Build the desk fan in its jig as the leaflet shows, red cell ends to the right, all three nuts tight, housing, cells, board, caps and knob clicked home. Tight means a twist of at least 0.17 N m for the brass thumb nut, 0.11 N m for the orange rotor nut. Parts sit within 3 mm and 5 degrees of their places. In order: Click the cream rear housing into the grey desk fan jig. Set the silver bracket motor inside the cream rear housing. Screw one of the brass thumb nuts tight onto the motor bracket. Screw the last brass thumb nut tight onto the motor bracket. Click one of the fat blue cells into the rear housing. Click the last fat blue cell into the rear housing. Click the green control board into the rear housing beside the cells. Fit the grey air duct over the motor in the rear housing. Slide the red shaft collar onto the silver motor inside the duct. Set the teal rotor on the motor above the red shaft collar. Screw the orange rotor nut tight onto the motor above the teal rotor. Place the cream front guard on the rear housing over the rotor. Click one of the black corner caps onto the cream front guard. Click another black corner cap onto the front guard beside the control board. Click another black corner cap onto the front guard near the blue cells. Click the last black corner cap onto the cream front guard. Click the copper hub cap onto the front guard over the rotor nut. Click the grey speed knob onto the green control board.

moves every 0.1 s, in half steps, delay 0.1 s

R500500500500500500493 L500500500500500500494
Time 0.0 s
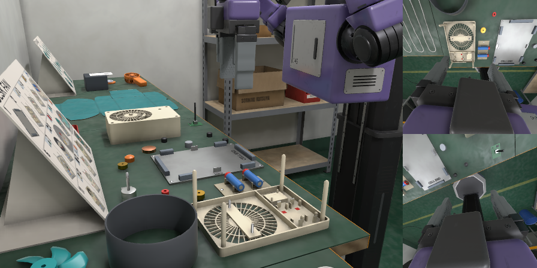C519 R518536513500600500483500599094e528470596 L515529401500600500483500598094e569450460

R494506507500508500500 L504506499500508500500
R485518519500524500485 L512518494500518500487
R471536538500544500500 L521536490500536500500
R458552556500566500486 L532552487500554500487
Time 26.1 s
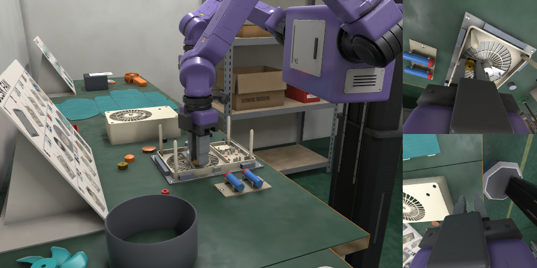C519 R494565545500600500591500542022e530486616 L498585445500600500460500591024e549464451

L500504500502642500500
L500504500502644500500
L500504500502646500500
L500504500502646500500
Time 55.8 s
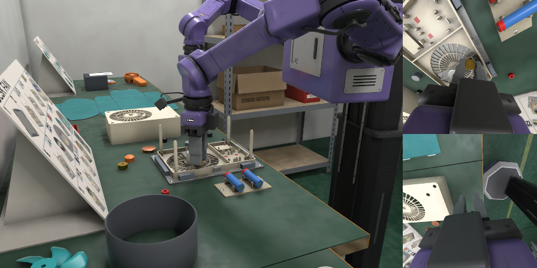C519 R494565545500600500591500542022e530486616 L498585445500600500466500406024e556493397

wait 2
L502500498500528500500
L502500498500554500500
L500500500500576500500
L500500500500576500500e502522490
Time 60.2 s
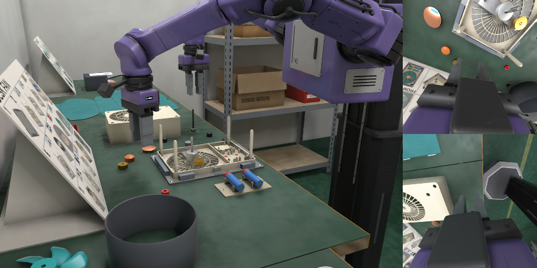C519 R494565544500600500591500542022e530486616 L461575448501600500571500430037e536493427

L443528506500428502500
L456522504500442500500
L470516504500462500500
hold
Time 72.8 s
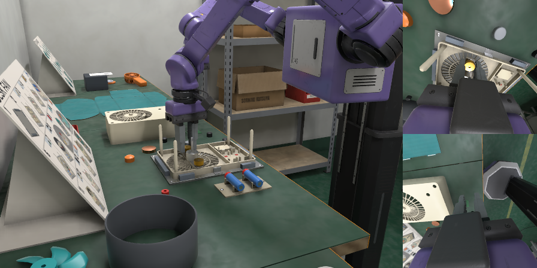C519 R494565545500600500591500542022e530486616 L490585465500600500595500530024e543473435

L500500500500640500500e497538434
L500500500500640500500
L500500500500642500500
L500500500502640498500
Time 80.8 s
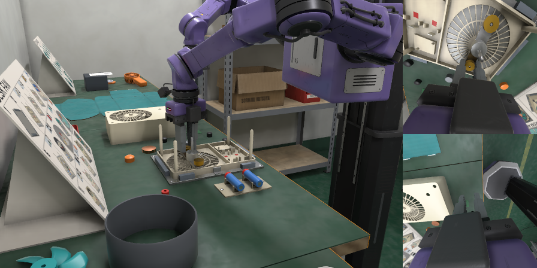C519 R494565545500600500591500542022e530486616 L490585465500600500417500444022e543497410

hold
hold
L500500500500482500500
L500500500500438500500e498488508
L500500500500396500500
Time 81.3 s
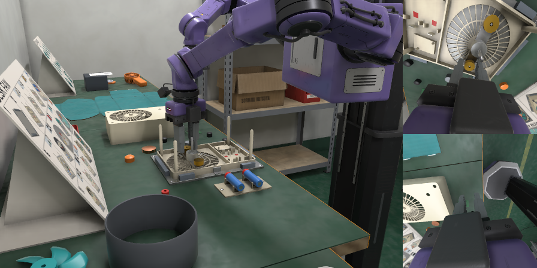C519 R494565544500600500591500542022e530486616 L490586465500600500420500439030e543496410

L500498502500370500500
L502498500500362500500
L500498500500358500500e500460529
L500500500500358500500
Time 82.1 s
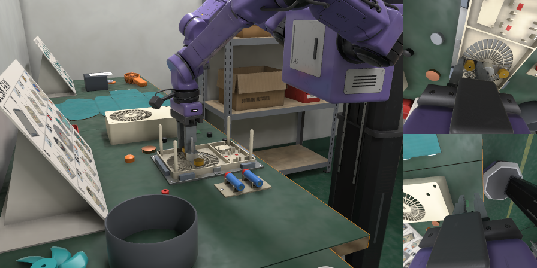C519 R494565544500600500591500542022e530486616 L490585465500600500563500422030e543482421

L500500500500358500500
L500500500500358500500
L500498500500360500500
L500498500500360500500
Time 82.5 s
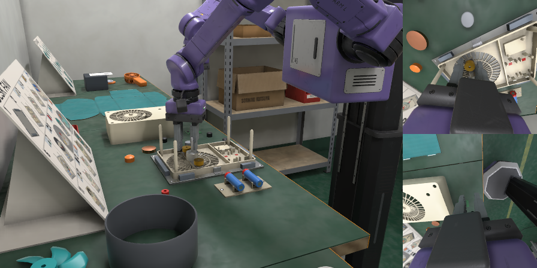C519 R494565544500600500591500542022e530486616 L490586465500600500600500496030e543475431

L500500500500360500500
L500500498500360500500
L500500498500360500500e505480559
L500500500500360500500
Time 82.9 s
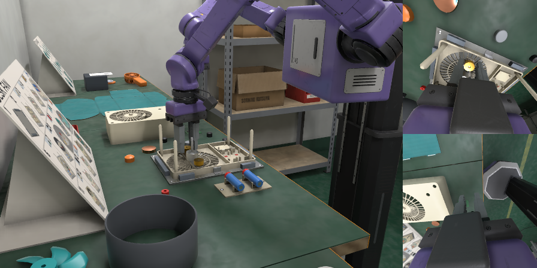C519 R494565545500600500591500542022e530486616 L490586465500600500569500572030e544470442

L500500500500360500500
L500500500500360500500
L500498500500360500500
L502498500500376500500
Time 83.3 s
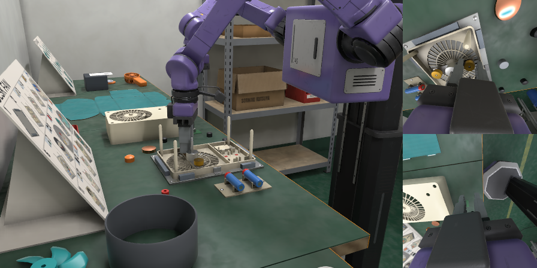C519 R494565545500600500591500542022e530486616 L490586465500600500492500600030e545468453

L500500500500420500500
L500500500500464500495
hold
L500500498500500500495
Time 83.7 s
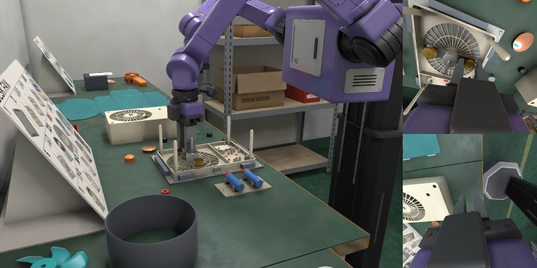C519 R494565545500600500591500542022e530486616 L490585465500600500448500586025e546468458

hold
L500500500500500500495
hold
L500500500500518500495
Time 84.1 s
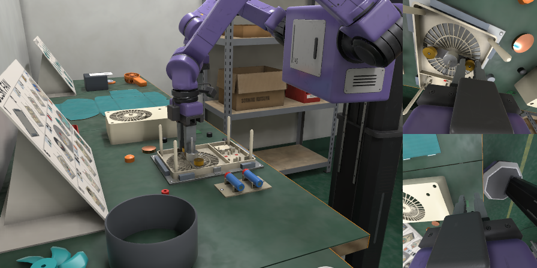C519 R494565545500600500591500542022e530486616 L490585465500600500448500586023e545468457

L500500500500562500500
L500500500500604500504
L500500500500632500500
L500500500500640498500
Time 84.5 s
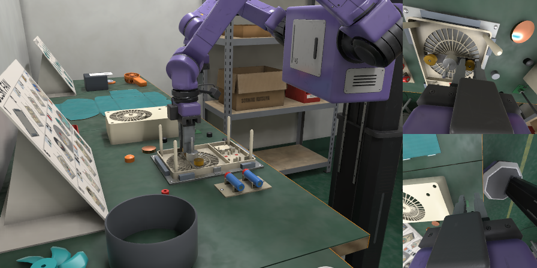C519 R494565545500600500591500542022e530486616 L490585465500600499485501599022e545468451

L500500500500640498500
L500500500500640498500e492520426
L500500502502640500500
L500500502502642498500
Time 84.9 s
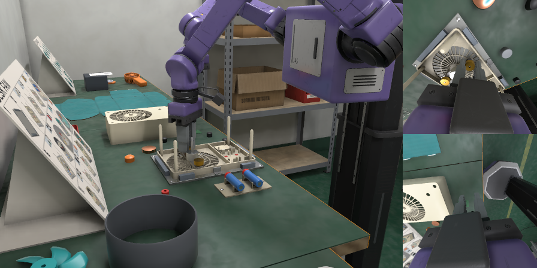C519 R494565545500600500591500542022e530486616 L490586465500600499564501577022e544471440

L500500502502642498500
L500500502502640498500
L500500500502640500500
L500500500502640500500
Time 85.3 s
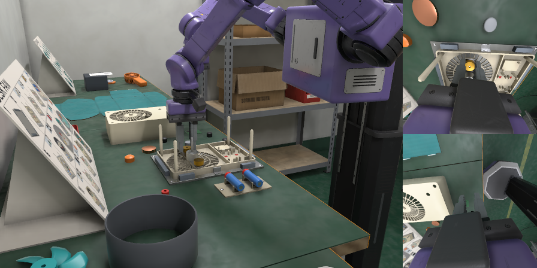C519 R494565544500600500591500542022e530486616 L490586465500600499599500513022e543475431

L500500500500640500500e499544442
L500500500500640500500
L500500500500642500500
L500500500502642500500
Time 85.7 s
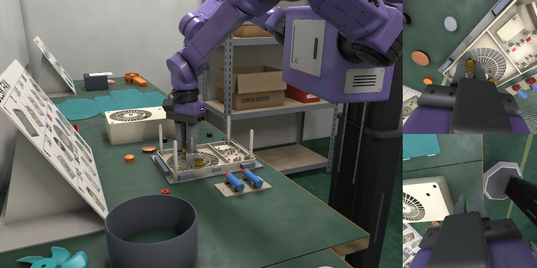C519 R494565544500600500591500542022e530486616 L490586465500600499568500427022e543484420

L500500500500642500500
L500498500500640500500e500546463
L500498500500640498500
L500498500500640498500
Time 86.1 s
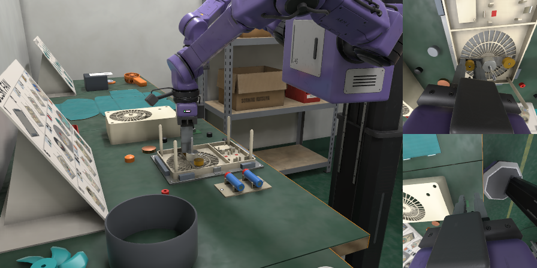C519 R494565545500600500591500542022e530486616 L490586465500600500490500400022e543491413

L500498500500642498500
L500498500502624500500e503538478
L500498500502580500500
L500498500502536500500
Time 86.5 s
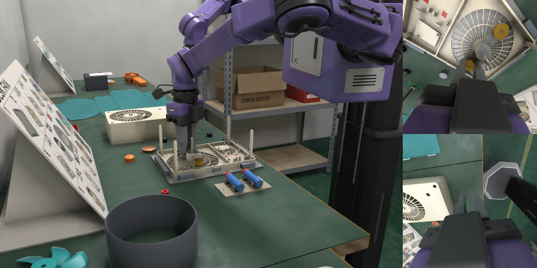C519 R494565545500600500591500542022e530486616 L490586465500600500422500437022e543497409

hold
hold
L500498500500500500500
L500498500500500500510
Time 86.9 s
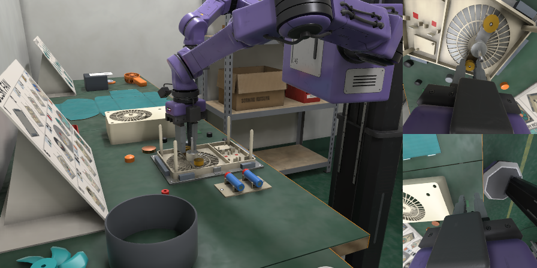C519 R494565545500600500591500542022e530486616 L490586465500600500417500445022e543498409

L500498500500500500508
hold
hold
L500502500500482500500
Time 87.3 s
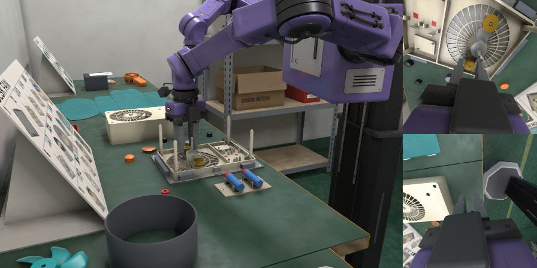C519 R494565545500600500591500542022e530486616 L490585465500600500417500445030e543498409

L500502500500440500500
L500500500500396500500e498472516
L502498500500370500500
L502498500500360500500
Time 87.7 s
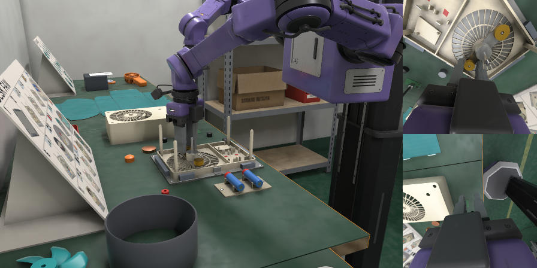C519 R494565544500600500591500542022e530486616 L490586465500600500453500412030e543494412

L500500500500358500500e498460528
L500500500500358500500
L502500500500358500500
L500498500500360500500
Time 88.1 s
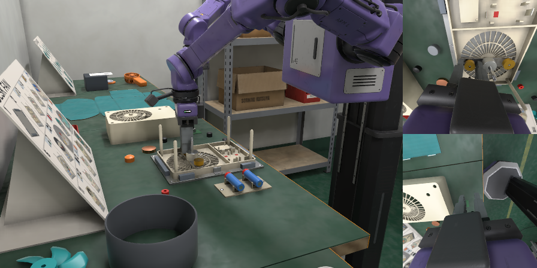C519 R494565544500600500591500542022e530486616 L490586465500600500535500406030e543486417

L500498500500360500500e499460541
L500500500500360500500
L500500500500358500500
L502500500500358500500
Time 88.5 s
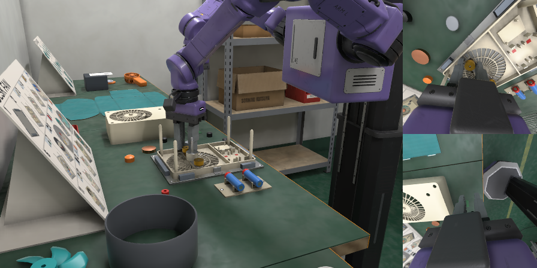C519 R494565545500600500591500542022e530486616 L490586465500600500593500464030e543479425

L500498500500358500500
L500498500500360500500
L500500500500360500500e503472558
L500500500500360500500
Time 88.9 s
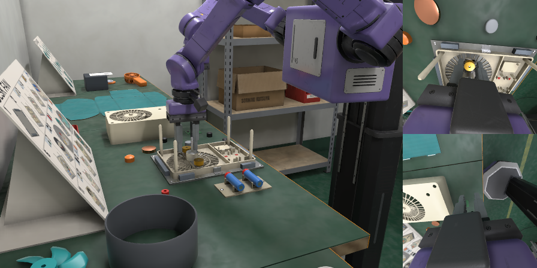C519 R494565545500600500591500542022e530486616 L490585465499600500589501546030e543473436

L500500500500360498500
L500498500500360500500
L500500500500360500500
L500500500500360500500
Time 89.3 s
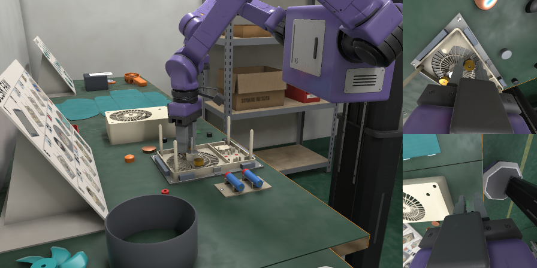C519 R494565544500600500591500542022e530486616 L490585465500600500524500597030e544469447

L500500500500358500500
L500498500500376500500
L500498500500420500500
L500500500500464500495
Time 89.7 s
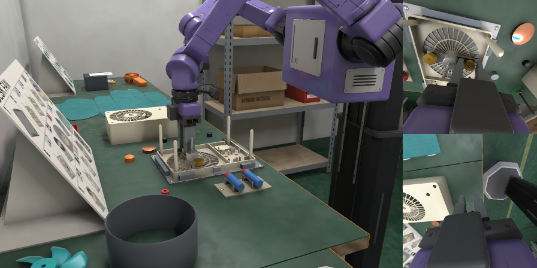C519 R494565545500600500591500542022e530486616 L490585465500600500452500588030e545468457

hold
L500500500500500500495
L500500500500502500495
L500500500500502500495
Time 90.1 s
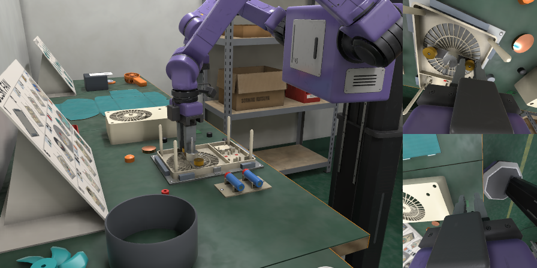C519 R494565544500600500591500542022e530486616 L490586465500600500449500586023e545468457

hold
L500500500500518500495
L500500500500560500504
L500500500500604500500
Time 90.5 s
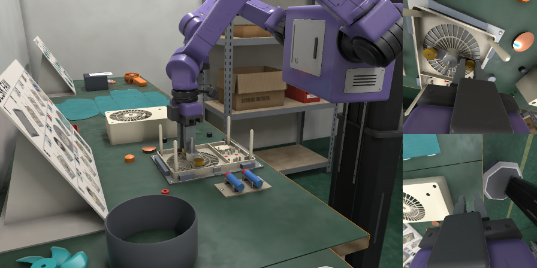C519 R494565545500600500591500542022e530486616 L490586465500600500459500591022e545468456

L500500500500632500500
L500500500500640500500
L500500500500640498500e492516426
L500500500500640498500
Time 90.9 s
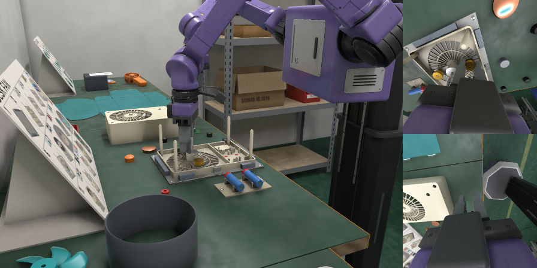C519 R494565545500600500591500542022e530486616 L490586465500600499538501593022e544470445

L500500500502640498500
L500500500502642500500
L500500500502642500500
L500500500500640500500
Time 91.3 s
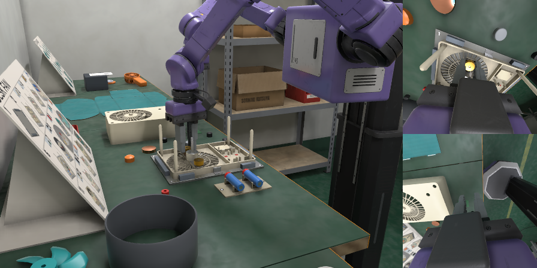C519 R494565545500600500591500542022e530486616 L490586465500600500594500533022e543474433

L500500500500640500500
L500498500500640500500e498542438
L500498500500640498500
L500498500502640498500
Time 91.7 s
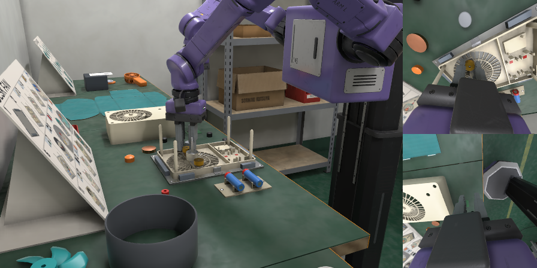C519 R494565545500600500591500542022e530486616 L490586465500600499592500461022e543478426

L500498500502642498500
L500498500502642500500
L500498500502642500500e503546460
L500498500502640500500
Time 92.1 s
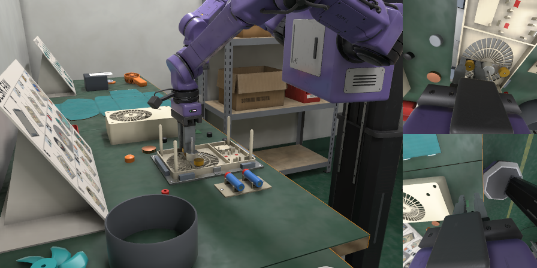C519 R494565545500600500591500542022e530486616 L490586465500600500531500405022e543486418

L500498500502640500500
L500498500502640500500e503542470
L500498502502642500500
L500498500502624500500
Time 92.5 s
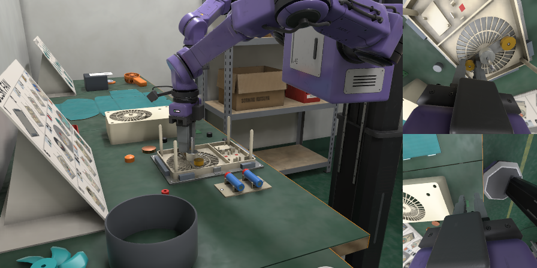C519 R494565545500600500591500542022e530486616 L490586465500600500441500419022e543495411

L500498500502580500500
L500498500500538500500
L500498502500510500500
hold
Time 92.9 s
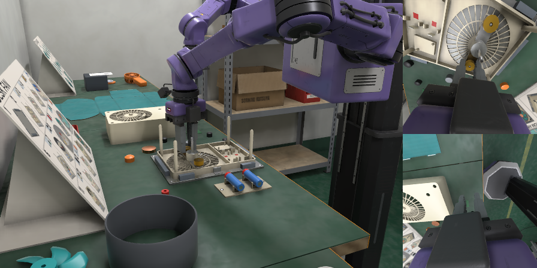C519 R494565545500600500591500542022e530486616 L490586465500600500416500445022e543498409

hold
L500498500500500500510
L500498500500500500508
hold
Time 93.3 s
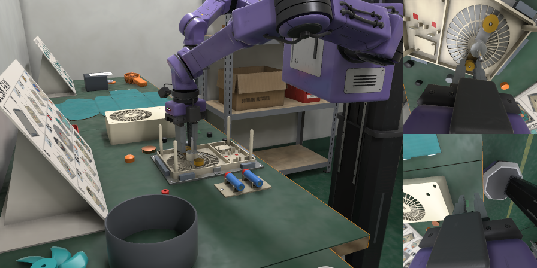C519 R494565544500600500591500542022e530486616 L490585465500600500416500445032e543498409

hold
L500502500500482500500
L500502500500438500500e499492506
L500500500500394500500
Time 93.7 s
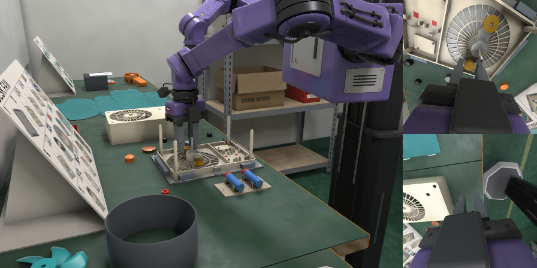C519 R494565544500600500591500542022e530486616 L490586465500600500423500436030e543497410

L502500500500368500500
L502498502500360500500
L502498500500360500500e498460528
L500498500500360500500
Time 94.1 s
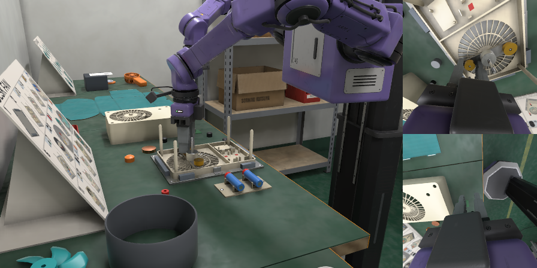C519 R494565545500600500591500542022e530486616 L490586465500600500493500400030e543490414

L500500500500358500500
L500500500500358500500
L500500500500358500500e498458543
L500498500500360500500
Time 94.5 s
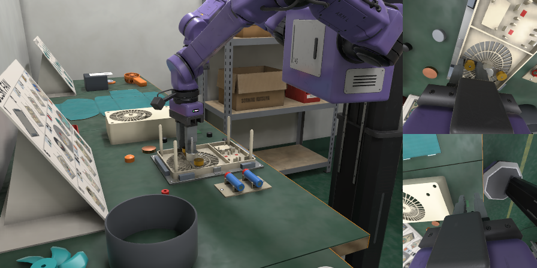C519 R494565545500600500591500542022e530486616 L490586465500600500570500429030e543483420

L500500500500358500500
L500500500500358500500
L500500500500358500500e502466556
L500498500500360498500
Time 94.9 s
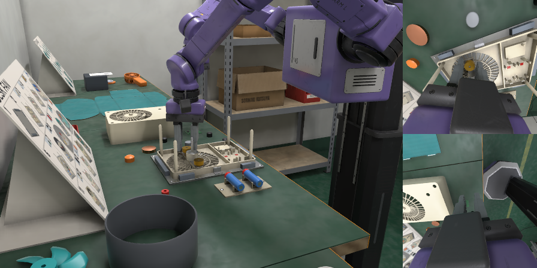C519 R494565544500600500591500542022e530486616 L490586465499600500600501506030e543476430

L500498500500360498500
L500498498500360498500
L500500500498358500500
L500500500498358500500
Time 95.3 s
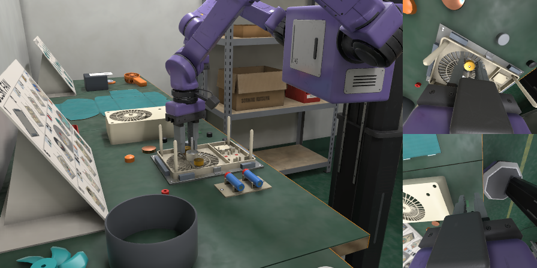C519 R494565544500600500591500542022e530486616 L490585465500600500561500579030e544471440

L500500500500360500500
L500498500500360500500
L500500500500360500500
L500500500500376500500e505494548
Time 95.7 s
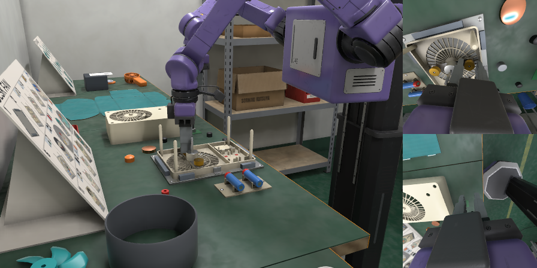C519 R494565544500600500591500542022e530486616 L490585465500600500481500598030e545468452

L500500500500420500500
L500500500500464500495
hold
L500500500500500500495
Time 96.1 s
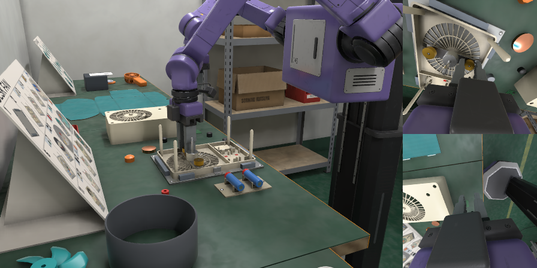C519 R494565545500600500591500542022e530486616 L490586465500600500448500586025e545468456

hold
L500500502500500500495
hold
L500500500500518500495
L500500500500562500500
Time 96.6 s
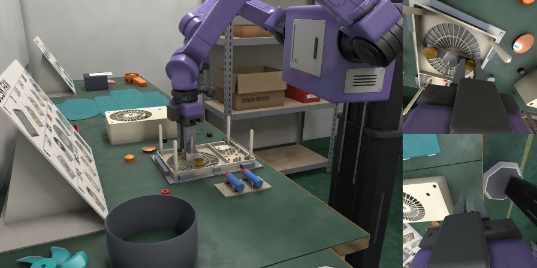C519 R494565544500600500591500542022e530486616 L490586465500600500450500587022e545468456

L500500500500604500500
L500500500500630500504
L500500500502636500500
L500498500502638500500
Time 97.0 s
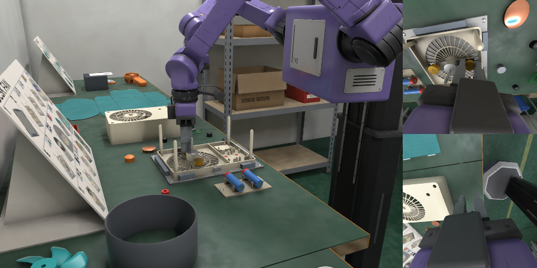C519 R494565544500600500591500542022e530486616 L490586465500600499516501599022e544469447

L500498500502638500500
L500498500500638500500
L500498500500638500500e495528431
L500498500500638500500
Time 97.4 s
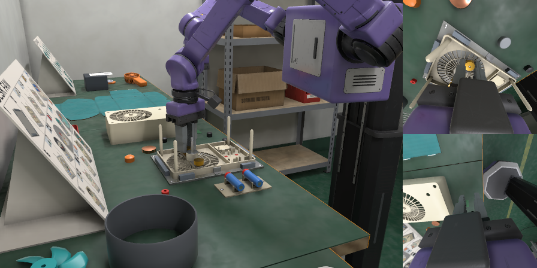C519 R494565545500600500591500542022e530486616 L490586465500600500584500555022e543472436

L500498500500638500500
L500498500500640498500
L500498500500640498500
L500498500502638498500
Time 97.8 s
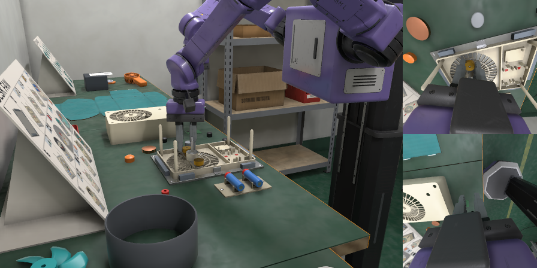C519 R494565545500600500591500542022e530486616 L490586465500600499597500474022e543479426

L500498500502638500500e500546445
L500498500502638500500
L500498500502638500500
L500498500502638500500
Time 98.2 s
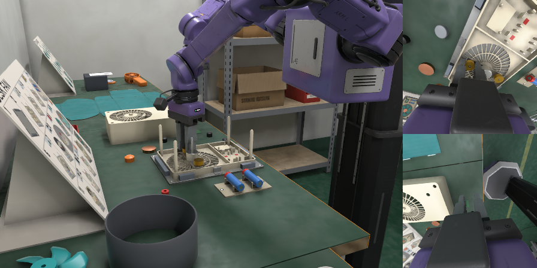C519 R494565544500600500591500542022e530486616 L490586465500600500546500411022e543486418

L500498500502622500500e501538467
L500498500502580500500
hold
L500498500500512502500
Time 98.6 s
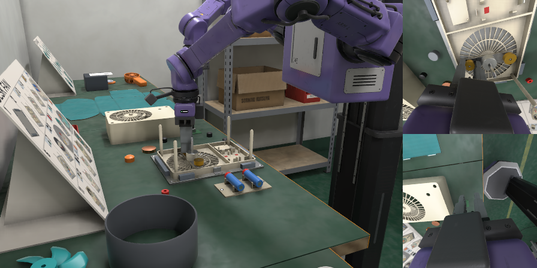C519 R494565544500600500591500542022e530486616 L490586465500600500494500400023e543491413

hold
hold
hold
L500498500500502500510
L500498500500502500508
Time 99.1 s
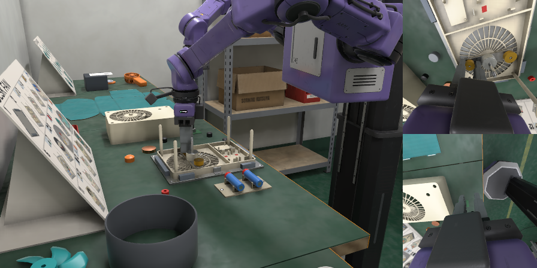C519 R494565544500600500591500542022e530486616 L490586465500600500493500400023e543491413

hold
hold
L500494500
L500474500
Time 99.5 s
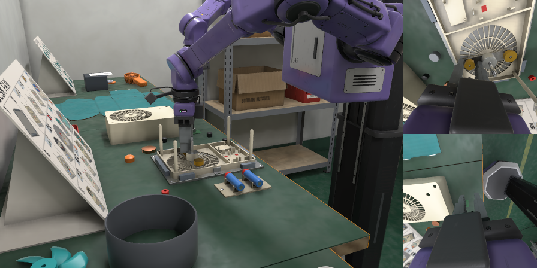C519 R494565545500600500591500542022e530486616 L490585465500600500493500400030e543491413

L500448500
L502418498
L506410493500492500500e529460490
L512424482500476500500e532462485
